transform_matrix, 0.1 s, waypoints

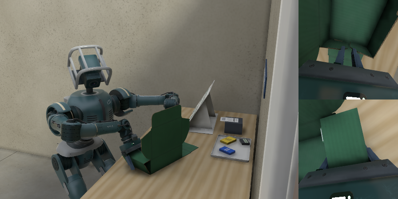R 446 -21 29, 52 3 -85, -1 -100 -4, 79. L 446 222 78, 2 -1 -100, -100 0 -2, 21. Base. Camera 1428 -951 768, -67 69 -28, 72 70 -1
right matrix: 0.853 -0.010 0.522 0.446 -0.029 -0.999 0.029 -0.021 0.521 -0.040 -0.853 0.029; gripper: 0.079
left matrix: 0.003 -1.000 0.021 0.446 -1.000 -0.003 -0.009 0.222 0.009 -0.021 -1.000 0.078; gripper: 0.021
base: 0.000 0.000 0.000

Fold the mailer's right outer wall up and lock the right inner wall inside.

right matrix: 0.842 -0.008 0.540 0.448 -0.006 -1.000 -0.005 -0.023 0.540 0.001 -0.842 0.014; gripper: 0.076
left matrix: 0.004 -1.000 0.006 0.447 -1.000 -0.004 -0.009 0.224 0.009 -0.006 -1.000 0.064; gripper: 0.024
base: 0.000 0.000 -0.001
